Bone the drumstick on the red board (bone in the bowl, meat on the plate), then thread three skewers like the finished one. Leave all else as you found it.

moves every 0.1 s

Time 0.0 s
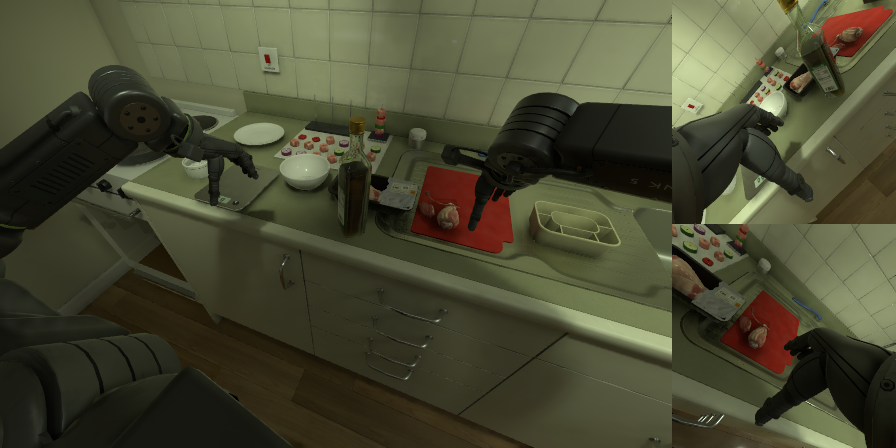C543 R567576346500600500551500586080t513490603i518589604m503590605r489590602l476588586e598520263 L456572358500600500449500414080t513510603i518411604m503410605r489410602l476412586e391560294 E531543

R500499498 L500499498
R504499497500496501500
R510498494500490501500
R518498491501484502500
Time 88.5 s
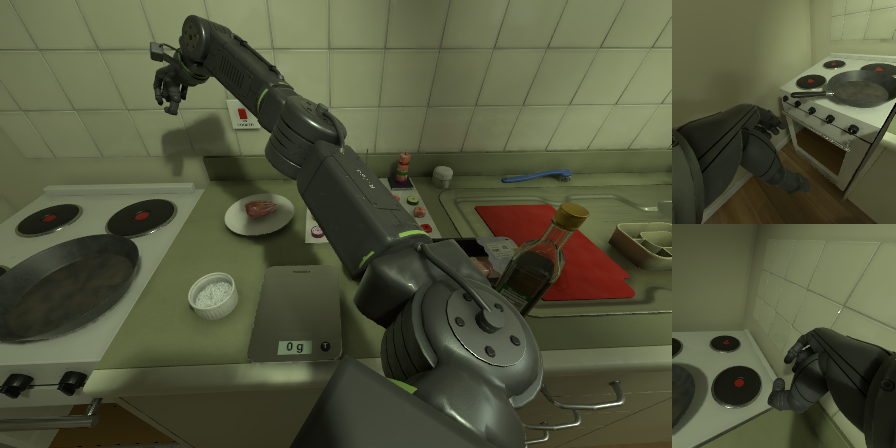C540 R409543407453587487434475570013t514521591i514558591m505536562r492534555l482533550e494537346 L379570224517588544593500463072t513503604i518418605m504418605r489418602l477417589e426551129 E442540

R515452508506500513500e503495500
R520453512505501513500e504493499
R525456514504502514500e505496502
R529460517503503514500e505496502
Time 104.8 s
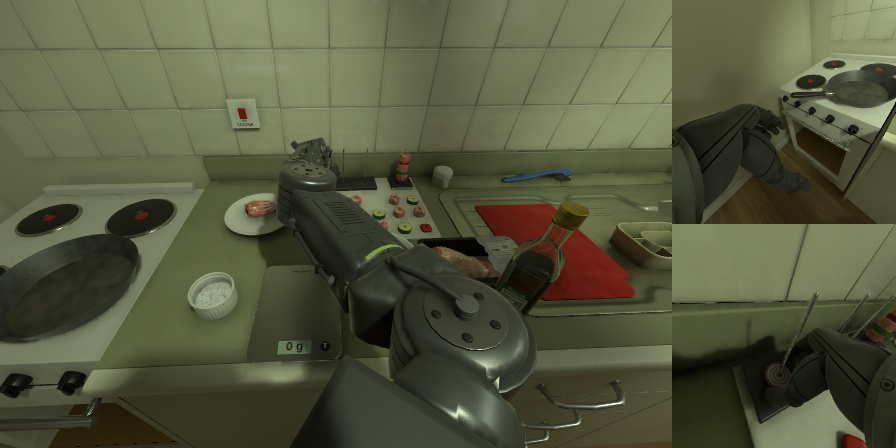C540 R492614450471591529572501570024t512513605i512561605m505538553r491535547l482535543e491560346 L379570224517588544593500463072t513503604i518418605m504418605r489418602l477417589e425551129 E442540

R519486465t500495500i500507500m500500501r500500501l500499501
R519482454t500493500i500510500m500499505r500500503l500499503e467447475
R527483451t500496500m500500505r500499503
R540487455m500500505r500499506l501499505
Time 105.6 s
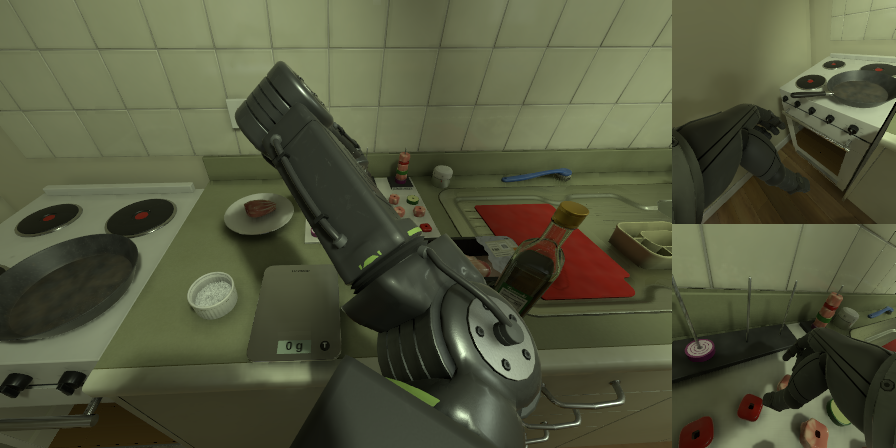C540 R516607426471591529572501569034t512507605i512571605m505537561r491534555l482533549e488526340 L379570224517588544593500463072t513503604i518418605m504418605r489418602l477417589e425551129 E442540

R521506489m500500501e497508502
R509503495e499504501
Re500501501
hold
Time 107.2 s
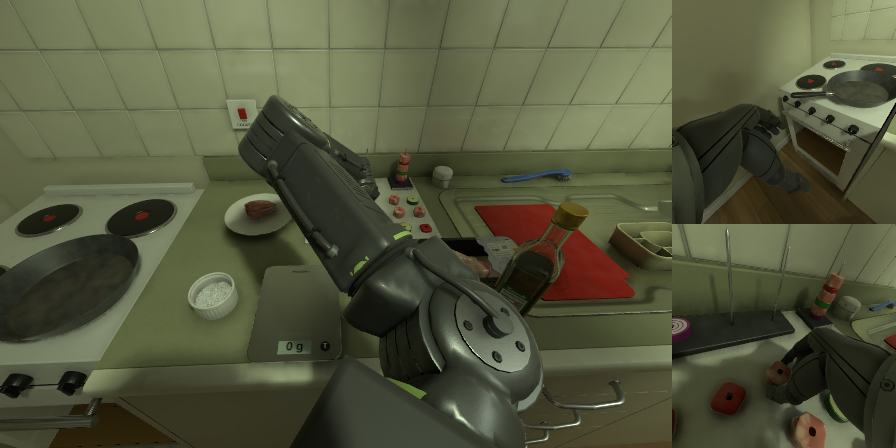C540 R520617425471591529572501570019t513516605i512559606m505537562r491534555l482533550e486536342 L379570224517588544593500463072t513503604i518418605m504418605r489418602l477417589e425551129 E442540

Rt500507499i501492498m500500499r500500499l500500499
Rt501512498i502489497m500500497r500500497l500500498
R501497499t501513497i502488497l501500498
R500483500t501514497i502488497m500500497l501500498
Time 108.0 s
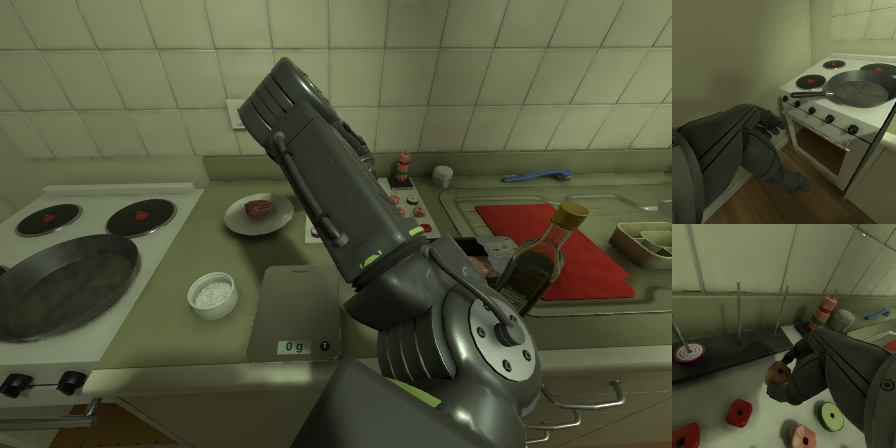C540 R518605427471591529572501570016t513518604i513557605m505537557r492534551l482534546e489525339 L379570224517588544593500463072t513503604i518418605m504418605r489418602l477417589e425551129 E442540

R471448528m500500498r500500498l500500498
R467451530m500500498r500501498
R465454531
R463465534
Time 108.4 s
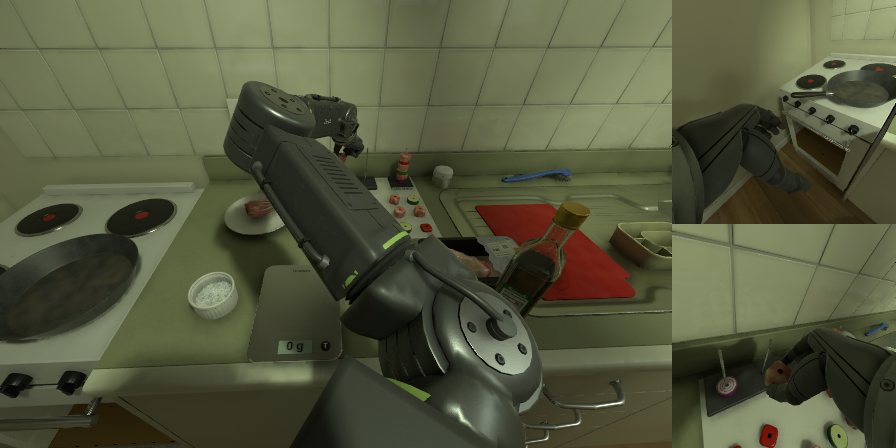C540 R506585438472592528572501570016t513518604i512557605m505537554r492535549l482534544e483531338 L379570224517588544593500463072t513503604i518418605m504418605r489418602l477417589e426551129 E442540

R461478536m500501498r500501498l500501499
R466494532
R474505524
R486508513
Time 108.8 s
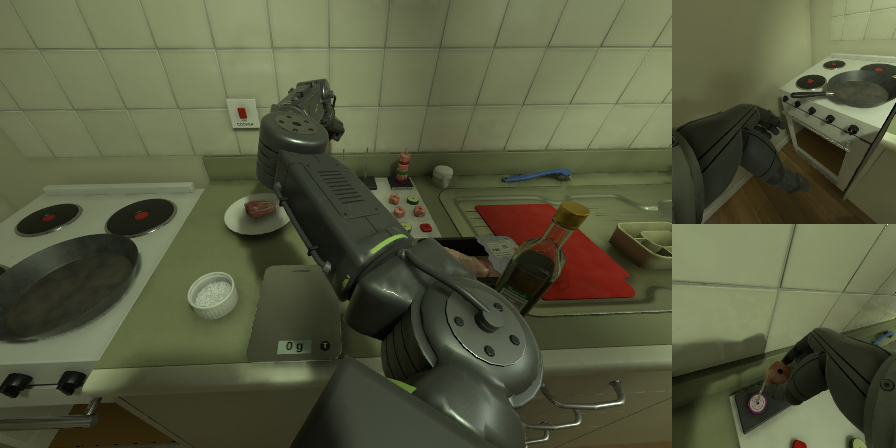C540 R493580450472592528572500569017t513518604i512557605m505538552r492536547l482535543e489542345 L379570224517588544593500463072t513503604i518418605m504418605r489418602l477417589e426551129 E442540

hold
hold
hold
hold
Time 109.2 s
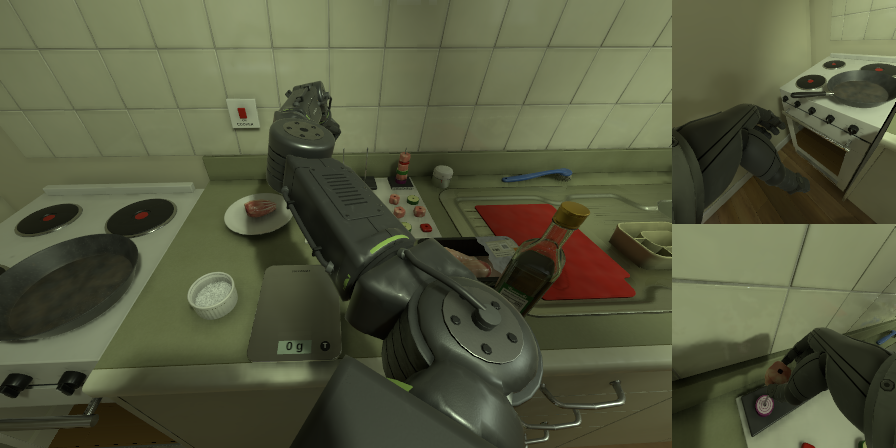C540 R492581451472592529572500569017t513518604i512557605m505538552r492536547l482535543e491543346 L379570224517588544593500463072t513503604i518418605m504418605r489418602l477417589e425551129 E442540

hold
hold
R502499499
hold
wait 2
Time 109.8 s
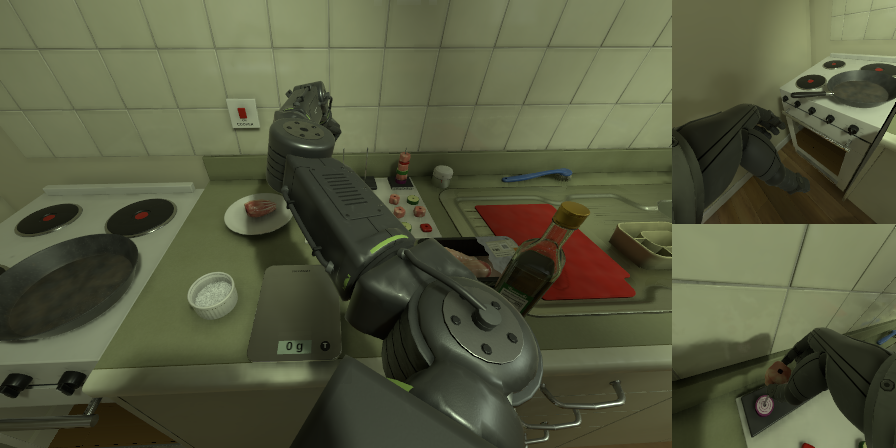C540 R492581451471591529572500570017t513518604i512557605m505538552r492536547l482535543e491543346 L379570224517588544593500463072t513503604i518418605m504418605r489418602l477417589e425551129 E442540

R501500497
R500501496
R500504496e496499497
R500509497e498501499
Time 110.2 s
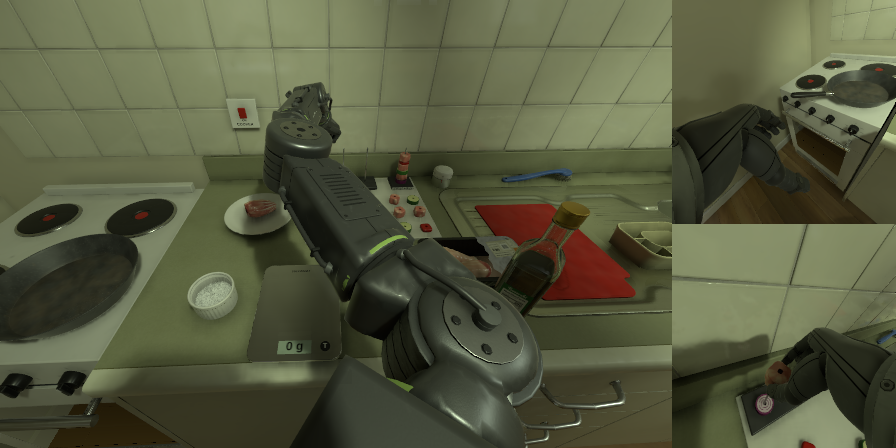C540 R492582450471591529572501570017t513518604i512557605m505538552r492536547l482535543e489543345 L379570224517588544593500463072t513503604i518418605m504418605r489418602l477417589e425551129 E442540

R500522498
R501535499
R501550499
R501557499t499512497
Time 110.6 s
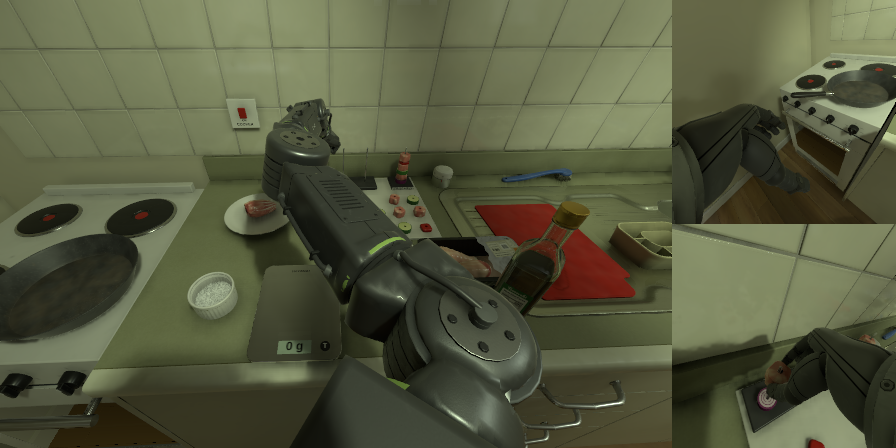C540 R491593450472591529572500570017t513518604i512557606m505538552r492536547l482535543e489548345 L379570224517588544593500463072t513503604i518418605m504418605r489418602l477417589e425551129 E442540

R501554498
R502545498
R501528498
hold
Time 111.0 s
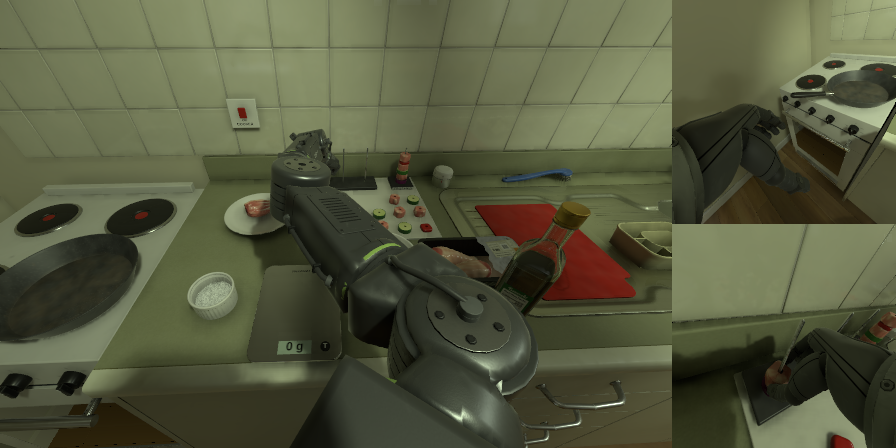C540 R492610450472591529572500569016t513518604i512557606m505538552r492536547l482535543e490558346 L379570224517588544593500463072t513503604i518418605m504418605r489418602l477417589e426551129 E442540

hold
hold
R501499499t500508499i502490498
R501500499t500503499i501496499
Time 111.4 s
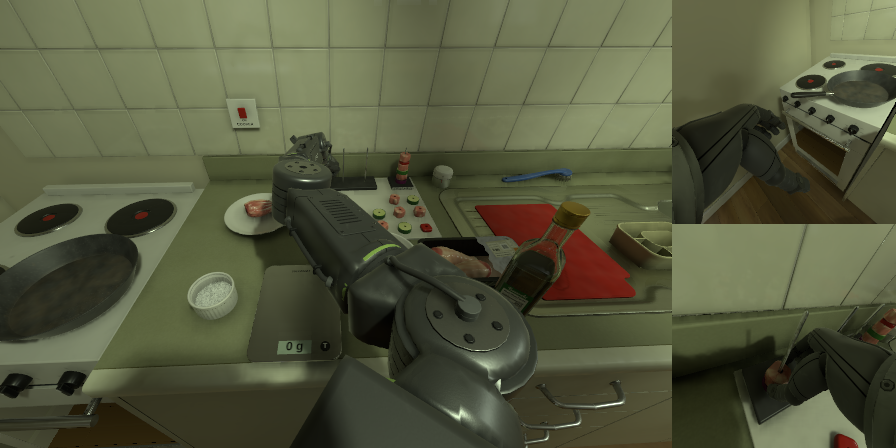C540 R492611450471591529572501569017t513518604i513557606m505538552r492536547l482535543e490559346 L379570224517588544593500463072t513503604i518418605m504418605r489418602l477417589e426551129 E442540

Rt500499500i500501500
R502498497t500499500
R509495490t500499500i500502500e488486493
R516492480t500498500i500502500e478474488
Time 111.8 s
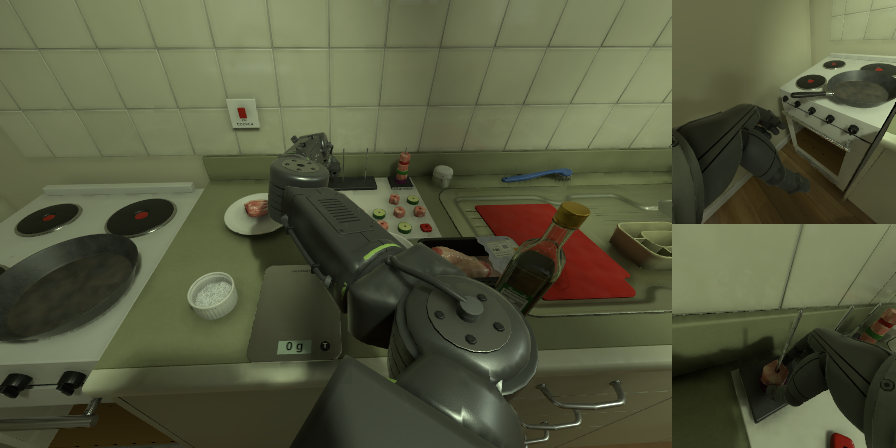C540 R493610449471591529572500570020t513516604i513560606m505538552r492536547l482535543e489558345 L379570224517588544593500463072t513503604i518418605m504418605r489418602l477417589e425551129 E442540

R518492465t500495500i500507500m500500502r500499501l500500501e470461479
R519493453t500489500i500512500m500499505r500498503l500499503
R526496449i500511499r500499505
R536497451t500494500m500500505r500499504l501499504
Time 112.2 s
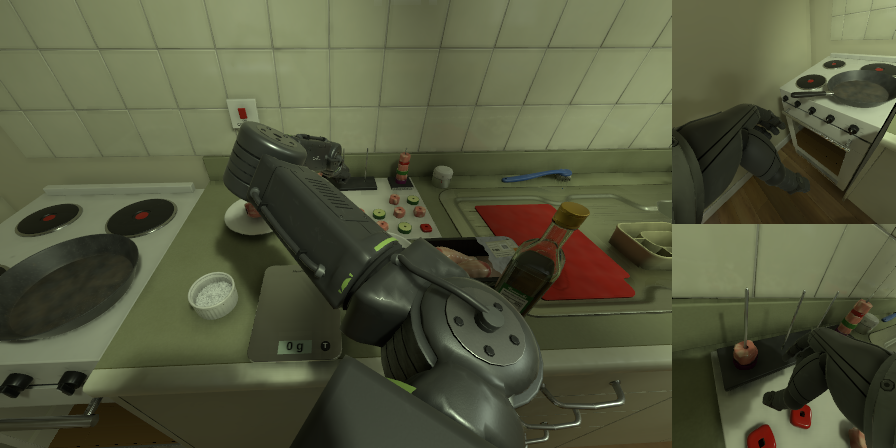C540 R501608434471591530572500570035t513507604i513571605m505537557r492534551l482534546e480542338 L379570224517588544593500463072t513503604i518418605m504418605r489418602l477417589e426551130 E442540

R546499456m500500505l500500503e517446497
R552501460i500501500r500500502e514465499
R555502462m500499503r500500502e500492497
R556501463l500500501e492509497
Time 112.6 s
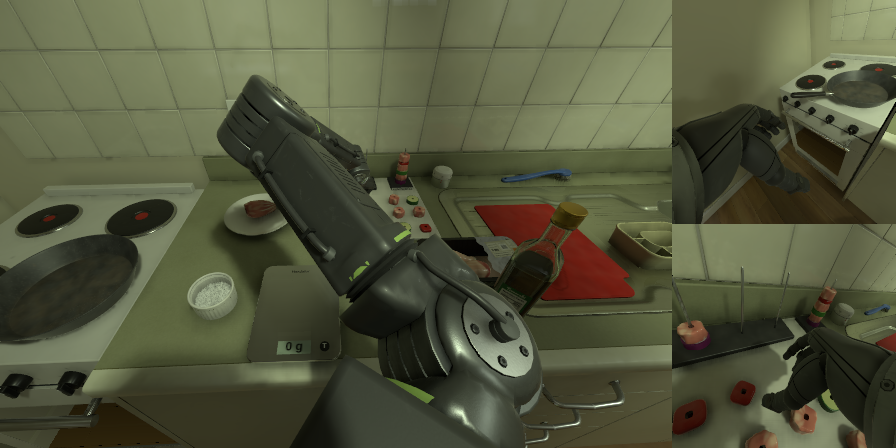C540 R517608421471591529572501570036t513506604i512573605m505536562r492534553l482534548e482529337 L379570224517588544593500463072t513503604i518418605m504418605r489418602l477417589e425551129 E442540

R554499465m500500501r500500502l501499502
R552499467
R544502473
R533506480
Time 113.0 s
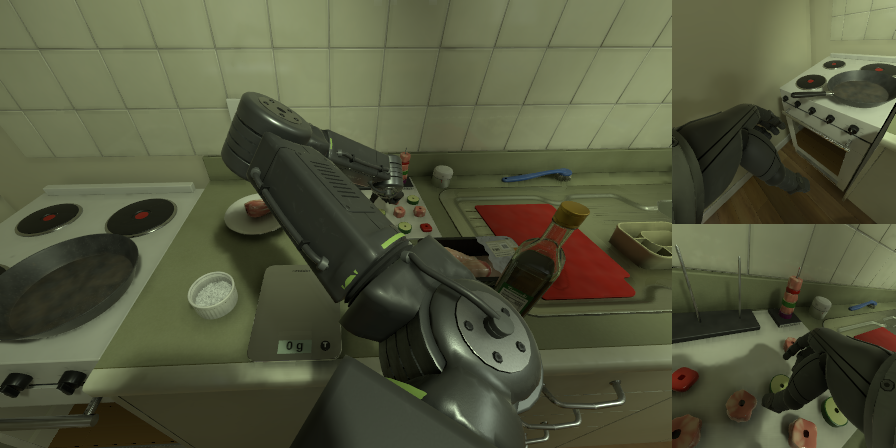C540 R534608410471591529572500570036t513506604i512573605m505537562r492534555l482533550e482533338 L379570224517588544593500463072t513503604i518418605m504418605r489418602l477417589e425551130 E442540

R519506488
hold
hold
hold
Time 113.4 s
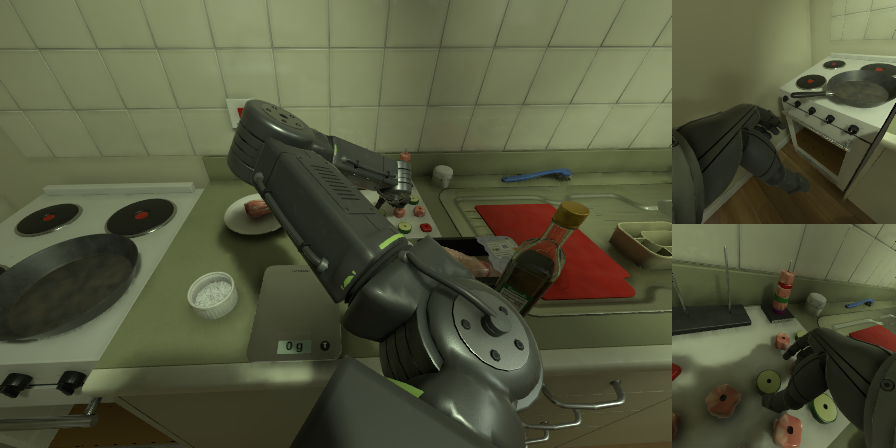C540 R537610408471591529572500570036t513506604i512573605m505537562r492534555l482533550e482536339 L379570224517588544593500463072t513503604i518418605m504418605r489418602l477417589e425551130 E442540

hold
R499508502t500503500i500496500
R497516503t500505500i500494500
R496520504t500505500i500494500
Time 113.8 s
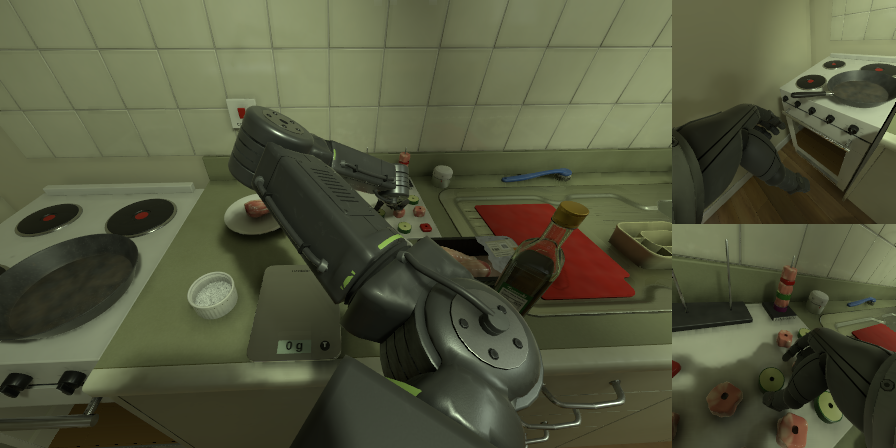C540 R537612409471591529572501570033t513508604i513570605m505537562r492534555l482533550e482538339 L379570224517588544593500463072t513503604i518418605m504418605r489418602l477417589e425551130 E442540

R497518503t500505500i500495500
R499512502t500504500i500495500
R500507500t500504500i500495500
R501503500t500504500i500496500
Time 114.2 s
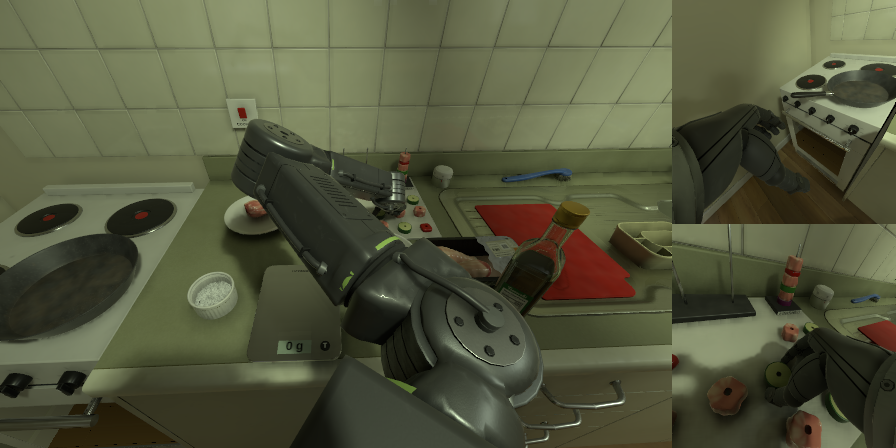C540 R536617409471591529572501570023t513513604i513563605m505537562r492534555l482533550e482542340 L379570224517588544593500463072t513503604i518418605m504418605r489418602l477417589e425551129 E442540

Rt500504500i500496500
Rt500504500i500496500
Rt500501500i500499500
Rt500506499i501494499m500500499r500500499l500500499
R501497499t500510498i501490498m500500497r500500497l500500498
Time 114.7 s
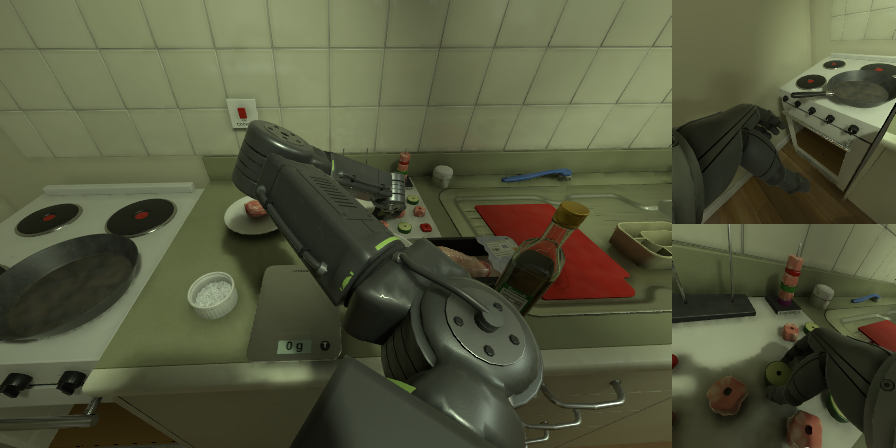C540 R536617409471591529572501570020t513516604i513561605m505537562r492534555l482533550e482542340 L379570224517588544593500463072t513503604i518418605m504418605r489418602l477417589e425551130 E442540

R500484500t500511498i501489498e502484498
R497469503t500512498i501488498m500500497l501500498e503470495
R489458511t501512498m500500497r500500498l501500498e504458491
R480455519i502488497r500500498
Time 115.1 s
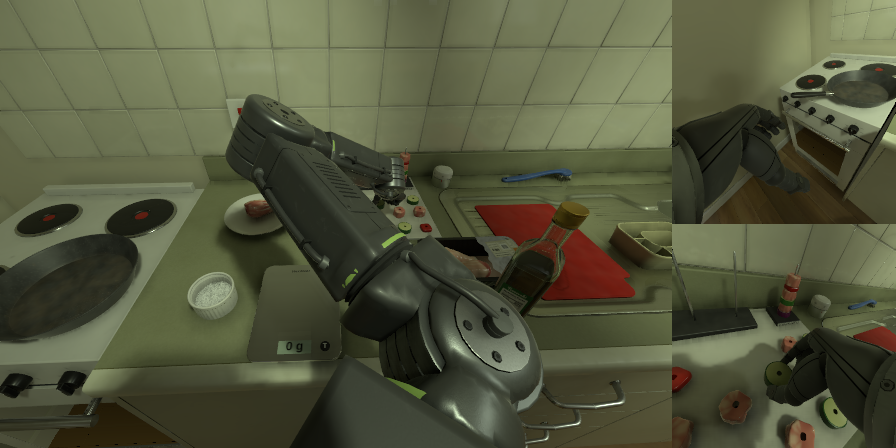C540 R534607412471591529572501569019t513517604i512560605m506537558r492534552l483533547e482534339 L379570224517588544593500463072t513503604i518418605m504418605r489418602l477417589e425551129 E442540

R471458528m500500497r500500498l500500498
R465463534
R462466537m500500498r500500498l500500498
R462467538501499500500m500500498r500500498
